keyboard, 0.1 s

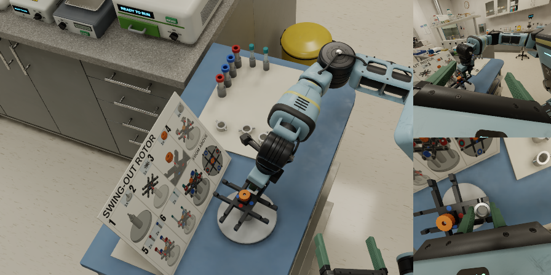R -3 1287 773, -24 96 17, 56 0 83, 34. L 172 1070 482, -10 7 99, 92 37 7, 110. Base. Camera 2296, -9 81 58, 99 11 0

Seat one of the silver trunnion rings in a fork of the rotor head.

R> z11
